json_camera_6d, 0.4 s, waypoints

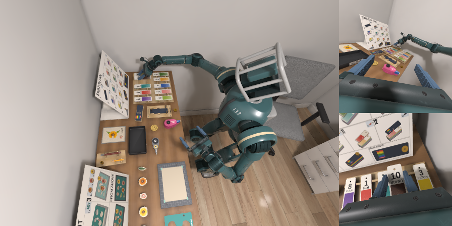R -238 -291 1291, -73 44 52, -12 -83 54, 41. L 116 116 918, -56 -67 48, 83 -49 29, 110. Base. Camera 1004, 7 -55 -83
{"right": {"position": [-0.238, -0.291, 1.291], "rotation": [-0.670, -0.328, -0.666, -0.125, -0.834, 0.537], "gripper": 0.041}, "left": {"position": [0.116, 0.116, 0.918], "rotation": [-0.042, -0.558, -0.829, 0.825, -0.487, 0.286], "gripper": 0.110}, "base": [0.000, 0.000, 0.000]}

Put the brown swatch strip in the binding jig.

{"right": {"position": [-0.160, -0.165, 1.212], "rotation": [-0.670, -0.328, -0.666, -0.125, -0.834, 0.537], "gripper": 0.032}, "left": {"position": [0.116, 0.116, 0.918], "rotation": [-0.043, -0.558, -0.829, 0.825, -0.487, 0.286], "gripper": 0.110}, "base": [0.000, 0.000, 0.000]}
